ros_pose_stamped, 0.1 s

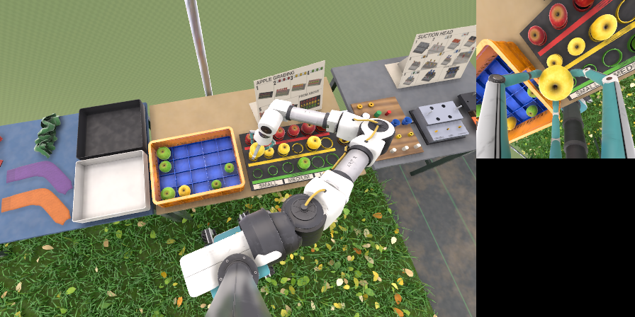R 419 -297 176, 8 7 -99, -97 -22 -9, 68, tips 0 -39 198, 35 21 199, -36 21 199. Base. Camera 28 -32 1252, 33 -14 -93, -39 -92 0
pose: {position: {x: 0.4193, y: -0.2975, z: 0.1765}, orientation: {x: -0.781, y: 0.622, z: -0.008, w: 0.053}}
gripper: {position: 0.0680}
thumb: {thumb_x: 0.0000, thumb_y: -0.0391, thumb_z: 0.1982}
index: {index_x: 0.0349, index_y: 0.0209, index_z: 0.1992}
middle: {middle_x: -0.0357, middle_y: 0.0210, middle_z: 0.1991}
base: {forward: 0.0000, left: 0.0000, turn_left: 0.000}

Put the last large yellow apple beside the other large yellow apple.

pose: {position: {x: 0.4092, y: -0.3649, z: 0.1748}, orientation: {x: -0.781, y: 0.622, z: -0.008, w: 0.052}}
gripper: {position: 0.0532}
thumb: {thumb_x: 0.0000, thumb_y: -0.0135, thumb_z: 0.1923}
index: {index_x: -0.0008, index_y: 0.0005, index_z: 0.1882}
middle: {middle_x: 0.0001, middle_y: 0.0007, middle_z: 0.1881}
base: {forward: 0.0000, left: 0.0001, turn_left: 0.000}
